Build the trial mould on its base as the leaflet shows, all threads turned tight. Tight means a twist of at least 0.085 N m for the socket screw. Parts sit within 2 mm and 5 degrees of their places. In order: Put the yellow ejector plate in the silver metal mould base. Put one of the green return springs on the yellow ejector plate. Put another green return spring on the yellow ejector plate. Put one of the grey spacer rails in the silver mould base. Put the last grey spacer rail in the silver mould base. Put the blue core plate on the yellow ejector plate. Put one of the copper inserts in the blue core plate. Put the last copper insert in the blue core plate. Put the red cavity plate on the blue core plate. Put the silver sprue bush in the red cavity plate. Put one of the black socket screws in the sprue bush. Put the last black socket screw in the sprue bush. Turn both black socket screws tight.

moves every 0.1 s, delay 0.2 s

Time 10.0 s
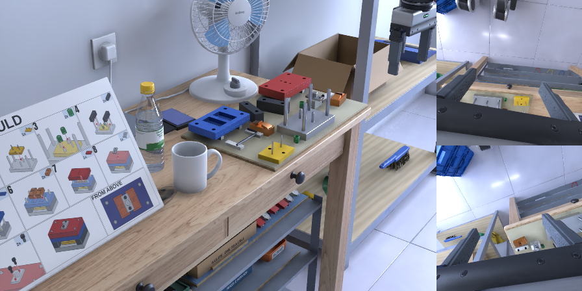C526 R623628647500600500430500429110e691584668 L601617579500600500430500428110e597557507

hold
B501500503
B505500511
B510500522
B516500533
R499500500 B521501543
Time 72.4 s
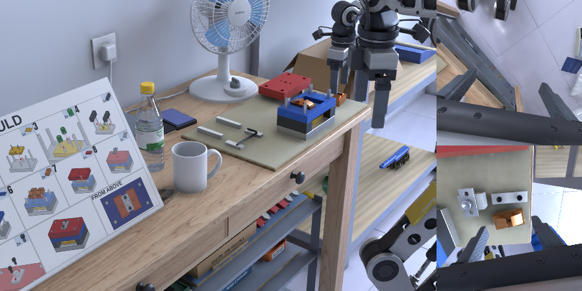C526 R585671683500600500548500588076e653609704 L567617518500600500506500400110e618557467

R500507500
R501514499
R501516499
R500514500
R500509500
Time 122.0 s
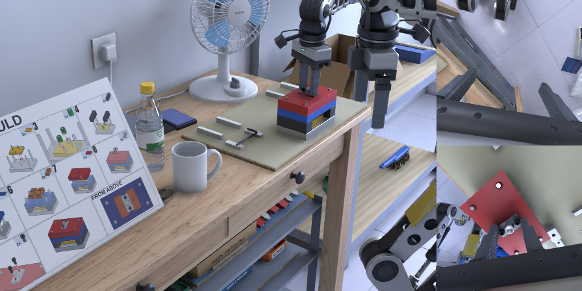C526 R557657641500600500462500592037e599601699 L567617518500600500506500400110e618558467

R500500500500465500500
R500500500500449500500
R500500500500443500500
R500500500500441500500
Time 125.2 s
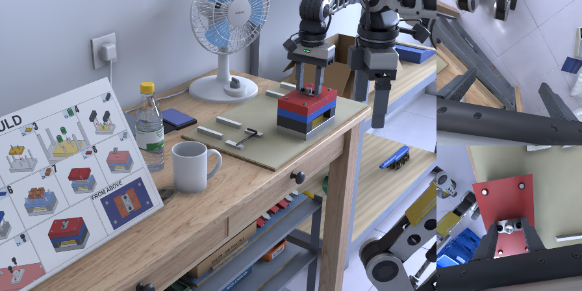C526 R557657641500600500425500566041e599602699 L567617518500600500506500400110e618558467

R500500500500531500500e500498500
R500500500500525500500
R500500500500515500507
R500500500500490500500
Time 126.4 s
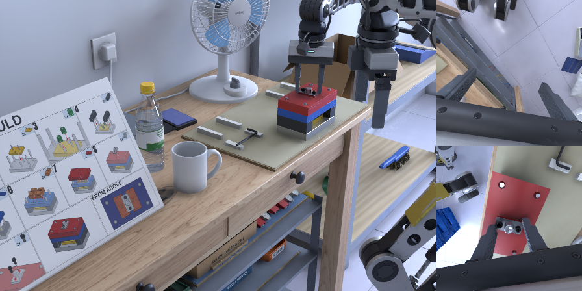C526 R557657641500600500400500506046e599601699 L567617518500600500506500400110e618558467

hold
hold
R500500500500508500482
R500500500500515500500
R500500500500522500500
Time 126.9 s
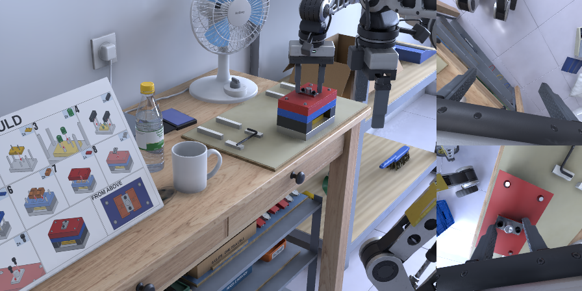C526 R557657641500600500400500505046e599601699 L567617518500600500506500400110e618558467

R500500500500529500500
R500500500500533500500
R500500500500535500500
R500500500500536500500e500498500
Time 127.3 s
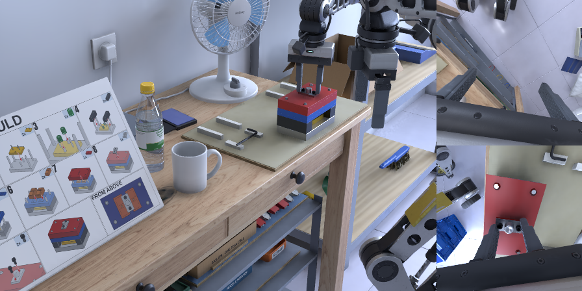C526 R557657641500600500408500539040e599602699 L567617518500600500506500400110e618558467

R500500500500536500500
R500500500500534500500
R500500500500531500500
R500500500500525500500
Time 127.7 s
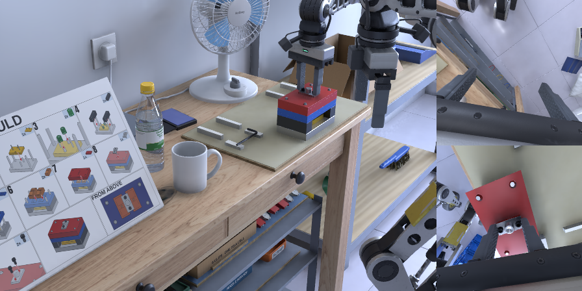C526 R557657641500600500439500580040e599601699 L567617518500600500506500400110e618557467

R501500500500515500507
R501500500500490500500
R500500500500465500500e501496500
R499500500500450500500
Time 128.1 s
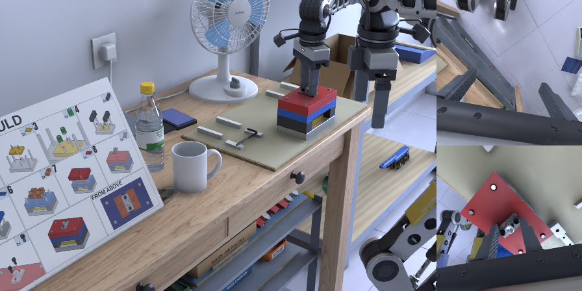C526 R557657641500600500464500593046e599602699 L567617518500600500506500400110e618557467

R500499500500444500500
R500500500500442500500
R500500500500447500482
R500500500500473500500
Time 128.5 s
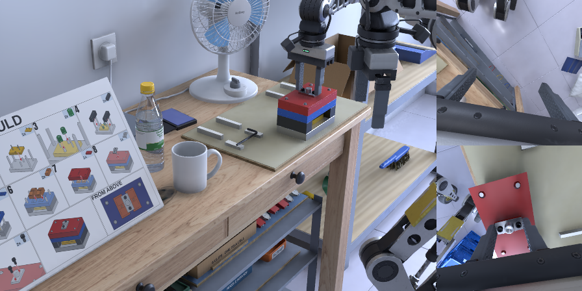C526 R557657641500600500410500544046e599601699 L567617518500600500506500400110e618558467

R500500500500501500500
R500500500500520500500
R500500500500529500500
R500500500500534500500
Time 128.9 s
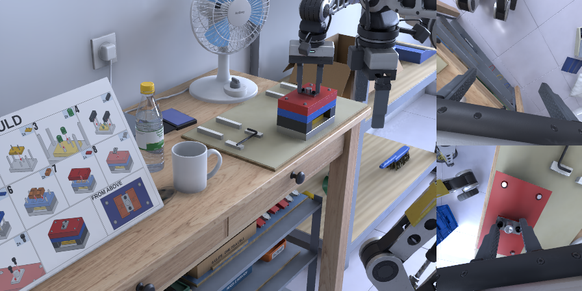C526 R557657641500600500401500517037e599602699 L567617518500600500506500400110e618558467

R500500500500536500500e500498500
R500500500500536500500
R500500500500536500500
R500500500500535500500
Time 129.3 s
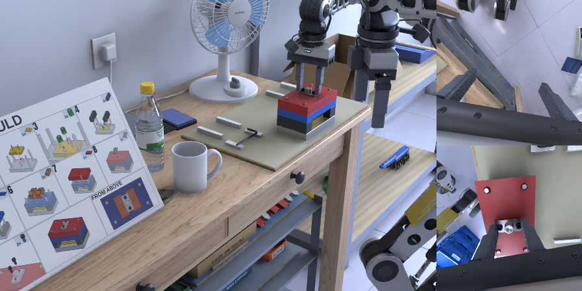C526 R557657641500600500421500561041e599601699 L567617518500600500506500400110e618557467

R500500500500531500500
R500500500500524500500
R500500500500515500507
R500500500500490500500e501496500
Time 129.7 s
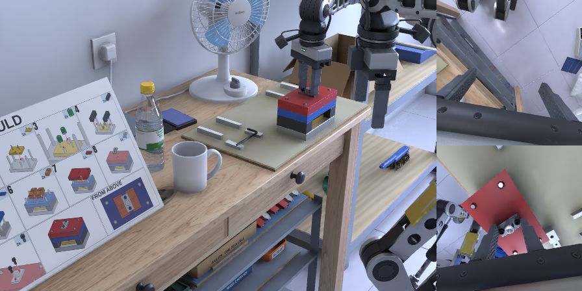C526 R557657641500600500458500591038e599602699 L567617518500600500506500400110e618557467

R500500500500465500500
R500499499500450500500
R500500500500444500500
R500500500500442500500
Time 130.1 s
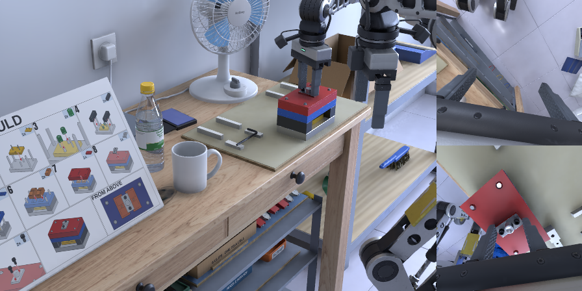C526 R557657641500600500437500577046e599601699 L567617518500600500506500400110e618558467

R501500500500447500483
hold
R500500500500501500500
R500500500500520500500e500498500
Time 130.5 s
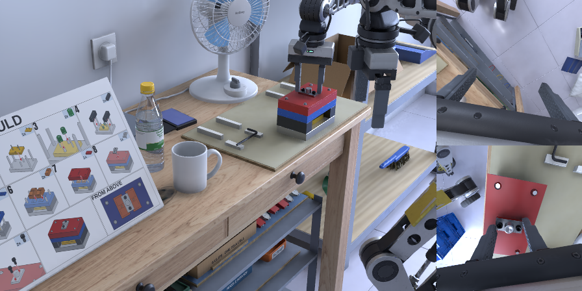C526 R557657641500600500401500511036e599602699 L567617518500600500506500400110e618558467

R500500500500529500500
R500500500500534500500
R500500500500536499500
R500500500500537500500
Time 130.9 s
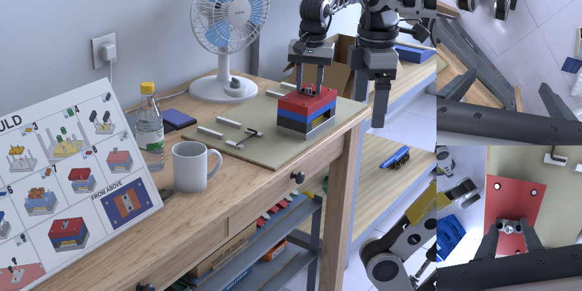C526 R557657641500600500408500538040e599601699 L567617518500600500506500400110e618557467

R500500500500536500500e501497500
R500500500500534500500
R500500500500531500500
R500500500500525500500
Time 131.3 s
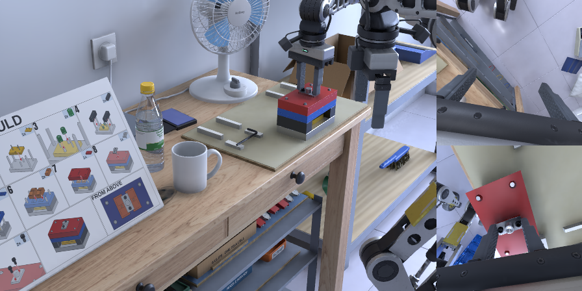C526 R557657641500600500439500580040e599601699 L567617518500600500506500400110e618558467

R501500500500515500507
R500500500500490500500
R500500500500465500500
R500500500500450500500
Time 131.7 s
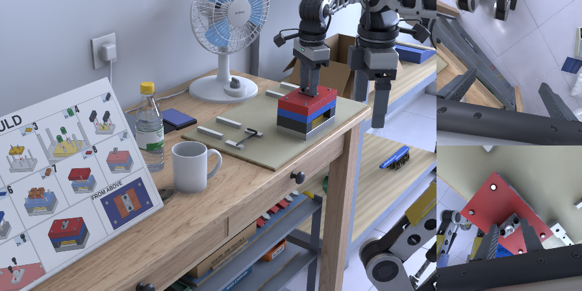C526 R557657641500600500464500593046e599601699 L567617518500600500506500400110e618558467

R500500500500444500500e500499500
R500500500500442500500
R500500500500446500500
R500500500500466500500
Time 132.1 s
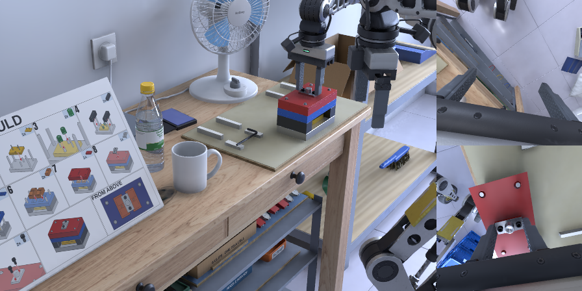C526 R557657641500600500416500554046e599601699 L567617518500600500506500400110e618558467

R500500500500488500500
R500500500500498500500
hold
hold
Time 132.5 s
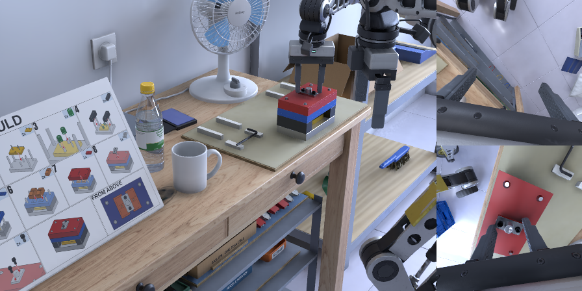C526 R557657641500600500400500504046e599602699 L567617518500600500506500400110e618557467

R500500500500507500482
R500500500500515500500
R500500500500522500500
R500500500500528500500e501496500
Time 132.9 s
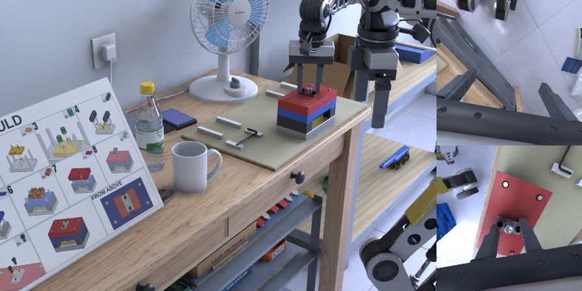C526 R557657641500600500401500514037e599602699 L567617518500600500506500400110e618557467

R500500500500533500500
R500500500500535500500
R501500500500536500500
R501500501500536500500
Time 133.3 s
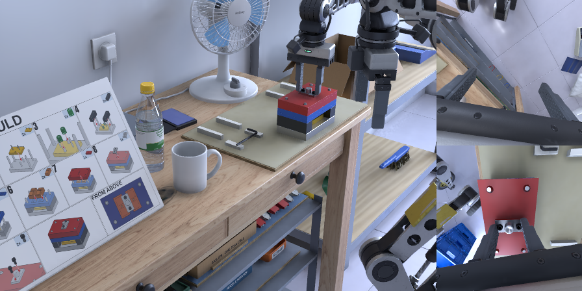C526 R557657641500600500417500555041e599601699 L567617518500600500506500400110e618558467

R501500500500534500500
R500500500500531500500
R500500500500525500500
R501500500500515500508
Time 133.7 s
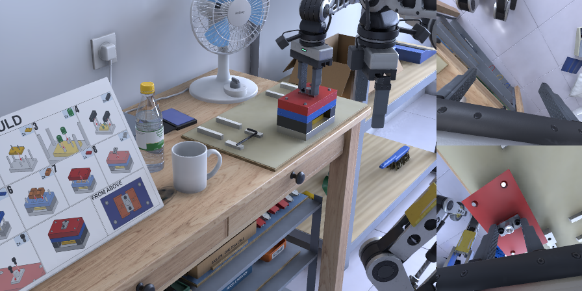C526 R557657641500600500454500589038e599601699 L567617518500600500506500400110e618558467

R501500500500490500500
R501500500500465499500
R500500500500450500500e500498500
R500500500500444500500
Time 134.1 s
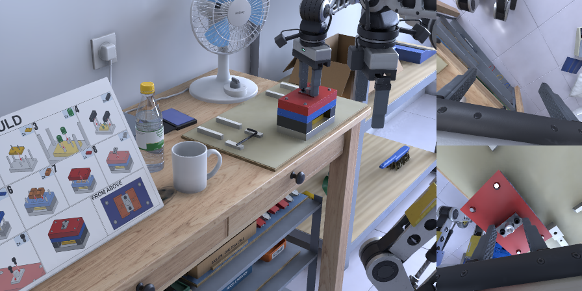C526 R557657641500600500444500583046e599602699 L567617518500600500506500400110e618558467

R500500500500442500500
R500501500500447500482
R499500500500473500500
R500500500500502500500
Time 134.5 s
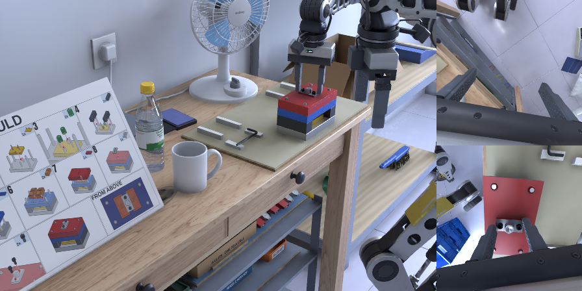C526 R557657641500600500401500516039e599602699 L567617518500600500506500400110e618557467

R500500500500520500500
R500500500500529500500e501496500
R500500501500534500500
R500500500500536500500
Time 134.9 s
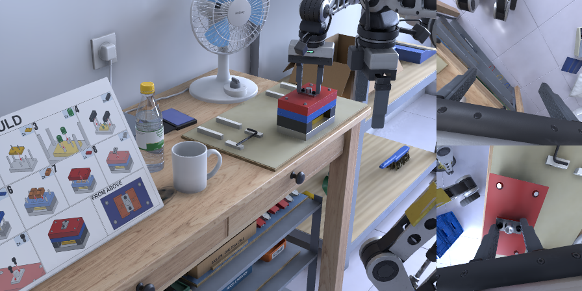C526 R557657641500600500406500533040e599601699 L567617518500600500506500400110e618558467

R500500500500536500500
R500500500500536500500
R500500500500535500500
R500500500500531500500
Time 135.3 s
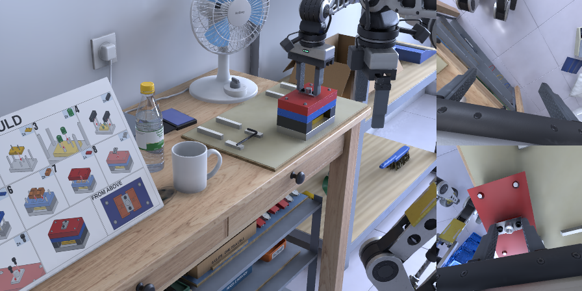C526 R557657641500600500434500575041e599601699 L567617518500600500506500400110e618558467

R500500500500525500500
R500500500500515500507
R500500500500490500500
R500500500500465500500
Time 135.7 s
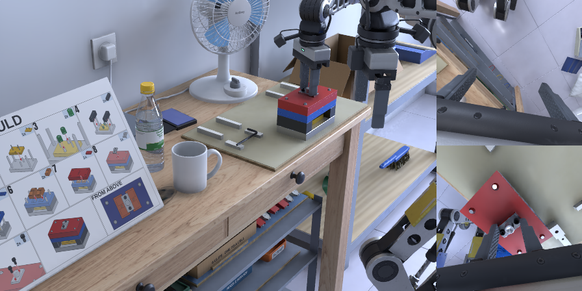C526 R557657641500600500466500594044e599602699 L567617518500600500506500400110e618558467

R500500500500450500500e500498500
R500499500500444500500
R500500500500442500500
R501501500500447500483
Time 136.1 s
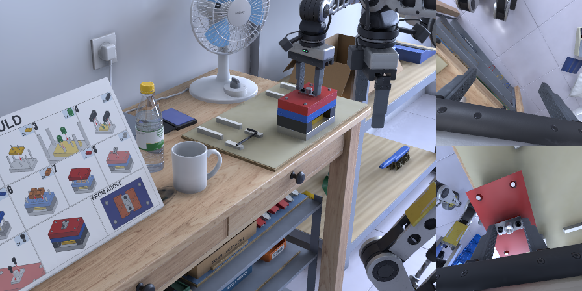C526 R557657641500600500415500553045e599601699 L567617518500600500506500400110e618557467

R500500500500473500500
R500499500500502500500
R500499500500520500500
R500500500500529500500e500497499
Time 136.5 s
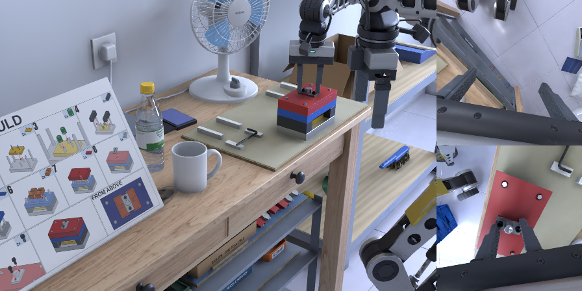C526 R557657641500600500401500514037e599602699 L567617518500600500506500400110e618557467

R500500500500533500500
R500500500500535500500
R500500500500537500500
R501500500500537500500
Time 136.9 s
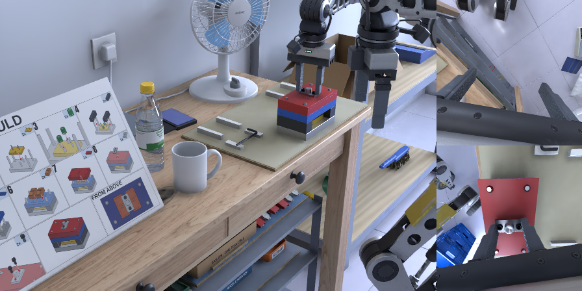C526 R557657641500600500417500555041e599601699 L567617518500600500506500400110e618558467

R501500500500534500500
R500500500500531500500
R500500500500525500500
R500500500500515500507
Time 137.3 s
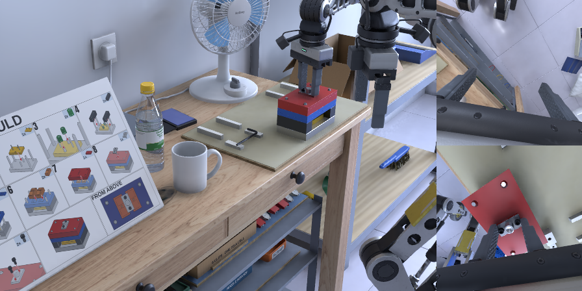C526 R557657641500600500454500589039e599602699 L567617518500600500506500400110e618557467

R500500500500490500500e501496500
R500500500500465500500
R500499500500451500500
R500500500500445499500
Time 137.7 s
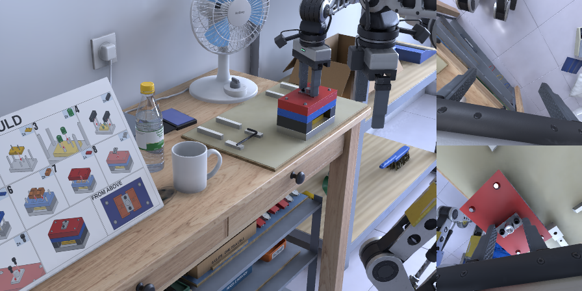C526 R557657641500600500444500583046e599601699 L567617518500600500506500400110e618558467

R500500500500442499500
R500500500500445500500
R500500500500466500500
R500500500500488500500
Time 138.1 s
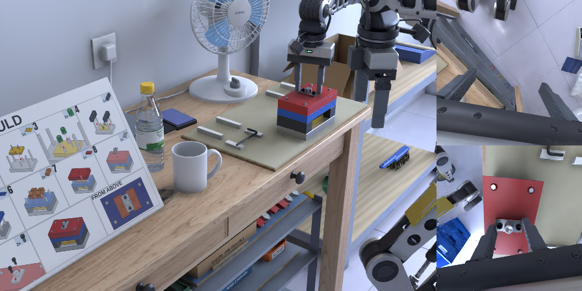C526 R557657641500600500401500515046e599602699 L567617518500600500506500400110e618558467

hold
hold
R500500500500508500483e500497500
R500500500500516500500
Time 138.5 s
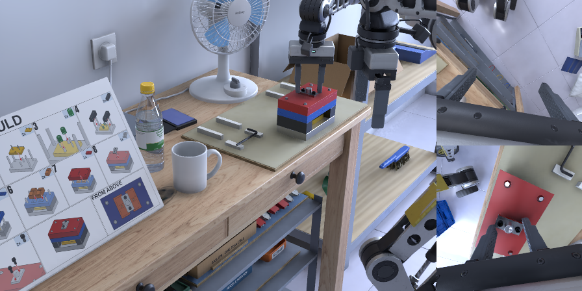C526 R557657641500600500400500504046e599602699 L567617518500600500506500400110e618558467

R500500500500523500500
R500500501500529500500
R500500501500533500500
R500500500500535500500
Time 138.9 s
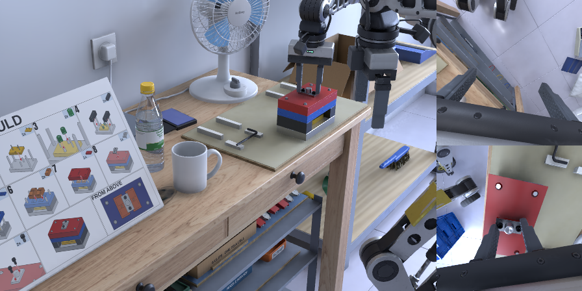C526 R557657641500600500404500529039e599601699 L567617518500600500506500400110e618557467

R500500500500536500500
R500500500500536500500e501496500
R501500500500535500500
R500500500500532500500
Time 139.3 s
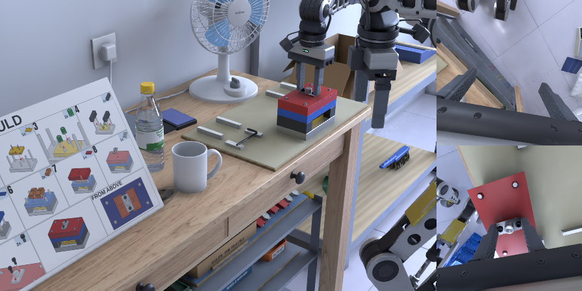C526 R557657641500600500435500576041e599601699 L567617518500600500506500400110e618558467

R500500500500525500500
R500500500500515500508
R500500500500490500500
R500500500500465500500
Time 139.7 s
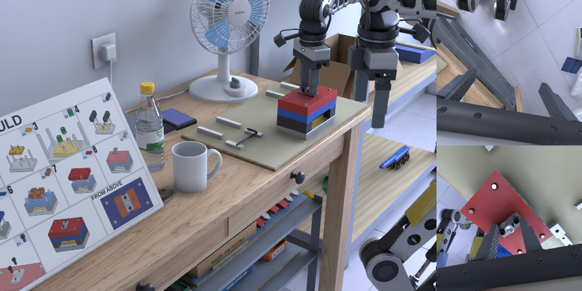C526 R557657641500600500467500594046e599601699 L567617518500600500506500400110e618558467

R500500500500450500500
R500500500500444500500
R500500500500442500500e500498500
R500500500500446500500
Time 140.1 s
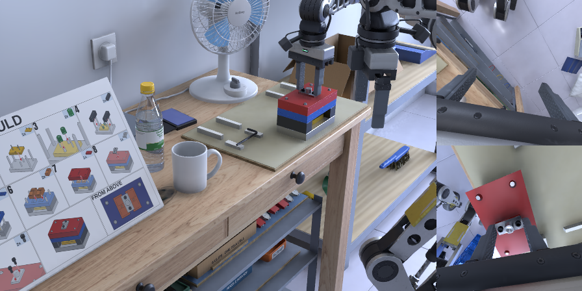C526 R557657641500600500416500555046e599602699 L567617518500600500506500400110e618558467

R500500500500466500500
R500501500500488500500
R500500500
R500500500500500500500
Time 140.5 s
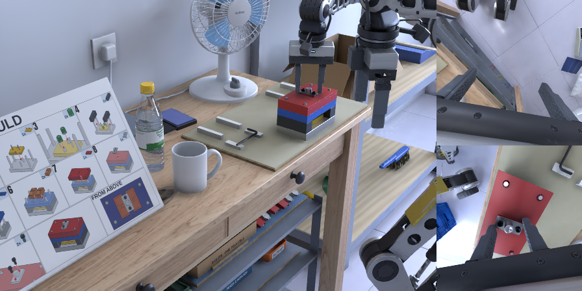C526 R557657641500600500400500506046e599601699 L567617518500600500506500400110e618557467

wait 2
R500500500500507500482
R500500500500515500500
R500500500500522500500
R500500499500528500500
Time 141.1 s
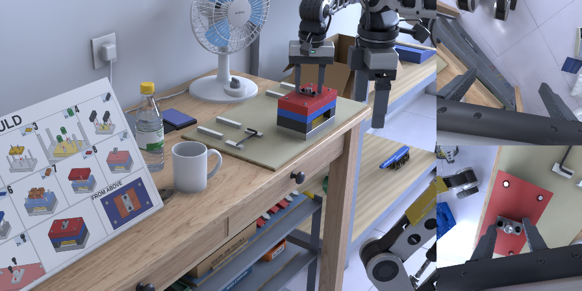C526 R557657641500600500401500512036e599601699 L567617518500600500506500400110e618557467

R500500499500533500500
R500500500500536500500
R500500501500537500500
R500500500500537500500e501496500
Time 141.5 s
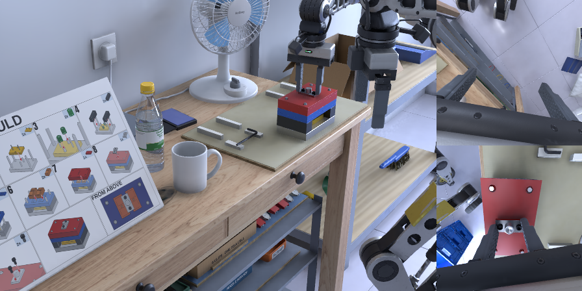C526 R557657641500600500414500550041e599602699 L567617518500600500506500400110e618557467

R500500500500535500500
R500499500500531500500
R500499500500525500500
R500500500500515500508
